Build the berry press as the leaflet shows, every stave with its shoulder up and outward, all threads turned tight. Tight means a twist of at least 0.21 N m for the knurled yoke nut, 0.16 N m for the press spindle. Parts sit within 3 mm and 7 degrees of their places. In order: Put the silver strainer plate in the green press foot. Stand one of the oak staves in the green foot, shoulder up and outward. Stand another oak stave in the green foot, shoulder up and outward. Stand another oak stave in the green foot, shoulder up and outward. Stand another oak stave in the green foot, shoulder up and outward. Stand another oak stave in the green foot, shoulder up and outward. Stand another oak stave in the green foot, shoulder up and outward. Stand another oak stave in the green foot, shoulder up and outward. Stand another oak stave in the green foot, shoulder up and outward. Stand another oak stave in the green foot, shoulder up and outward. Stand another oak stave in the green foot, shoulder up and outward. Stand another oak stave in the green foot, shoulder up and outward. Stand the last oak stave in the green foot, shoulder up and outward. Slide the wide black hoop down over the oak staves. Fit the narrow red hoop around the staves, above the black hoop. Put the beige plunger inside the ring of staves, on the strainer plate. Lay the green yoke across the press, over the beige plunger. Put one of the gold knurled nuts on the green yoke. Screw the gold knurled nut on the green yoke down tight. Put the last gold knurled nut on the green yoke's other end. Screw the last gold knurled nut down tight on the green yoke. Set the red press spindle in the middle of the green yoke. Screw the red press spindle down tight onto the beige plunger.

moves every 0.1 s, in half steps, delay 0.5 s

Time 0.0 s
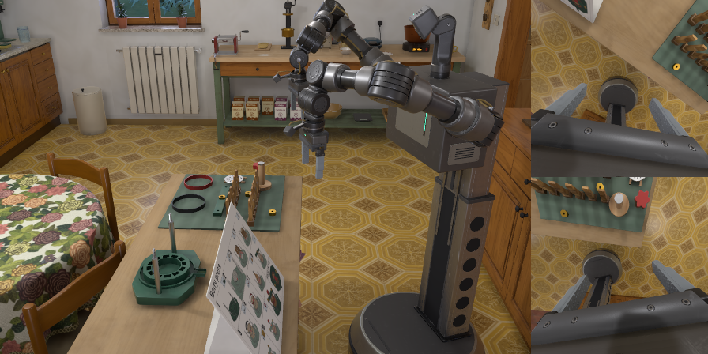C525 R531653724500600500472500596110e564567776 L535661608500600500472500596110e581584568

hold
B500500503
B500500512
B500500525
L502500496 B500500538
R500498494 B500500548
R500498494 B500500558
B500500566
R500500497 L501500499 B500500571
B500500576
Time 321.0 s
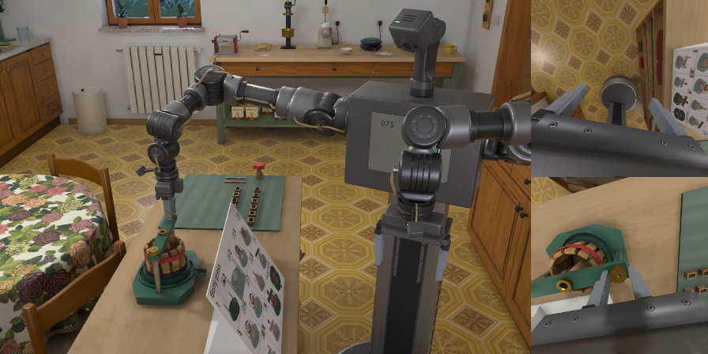C525 R425691593500600500506500600033e457601640 L571651461501600500412501547110e631575466

R500500500500388500500
R501498499500388500500
R501498499500390500500
R501500501500388500500
R501500501500388500500
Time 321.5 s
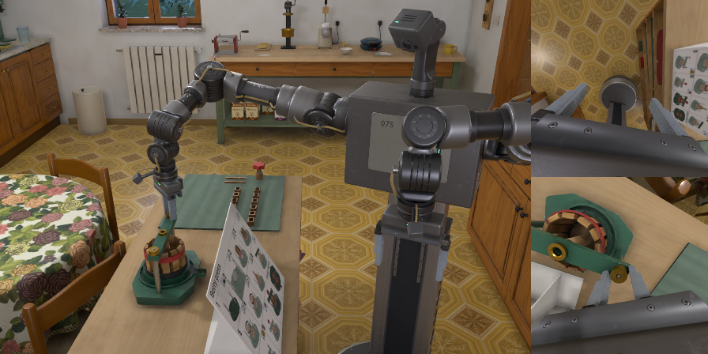C525 R425691592500600500438500578033e457597638 L571651461501600500412501547110e631575466

R500500500500390500500
R500498500499390501500
R500498500499388501500
R500498500500388500500
R500500500500390500500
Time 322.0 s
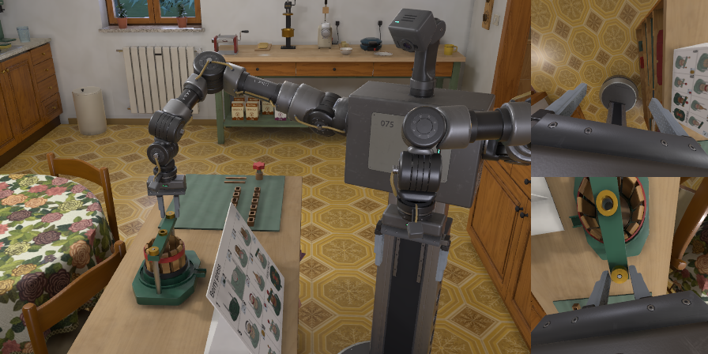C525 R425691592500600500401500487033e458589633 L571651461501600500412501547110e631575466

R500500500500388500500
R501500501500388500500e506472471
R500498500499388501500
R500498500499388501500
R500500500500388500500
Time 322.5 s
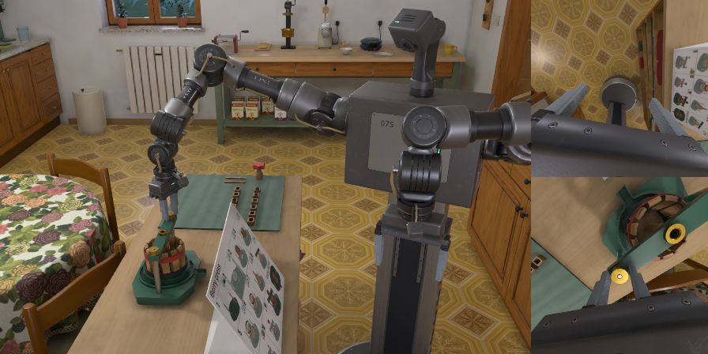C525 R425691592500600500470500405033e459581627 L571651461501600500412501547110e631575466

R500500500500390500500
R500500500500390500500
R500498500500390500500
R501498501500388500500e507484462
R501498499500388500500
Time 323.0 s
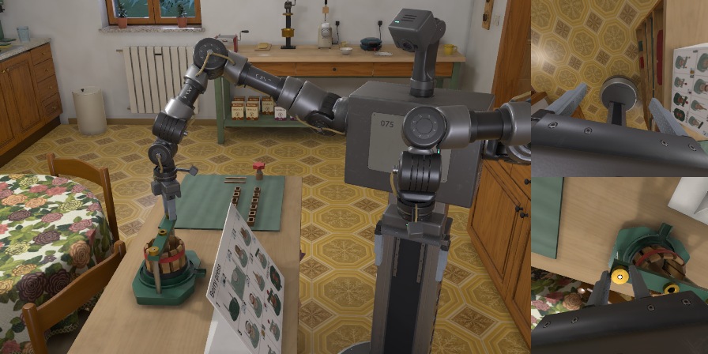C525 R425691592500600500566500425033e460575619 L571651461501600500412501547110e631575466

R503500500500388500500
R500500500499390499500
R499500501499396499500
R500498500500434500500
hold
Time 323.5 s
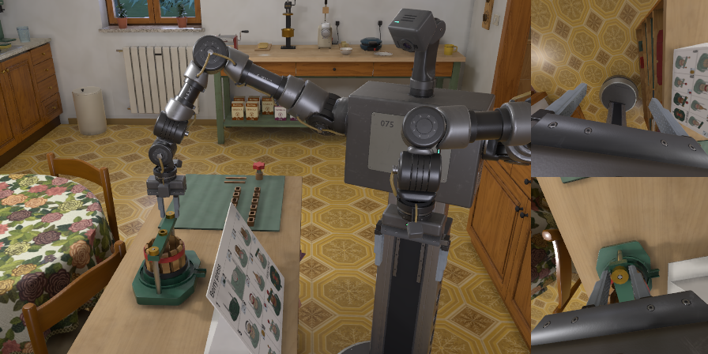C525 R425691592500600500598500518033e462571609 L571651461501600500412501547110e631575466

hold
R500500500500500500484
hold
hold
R500500503500502500500
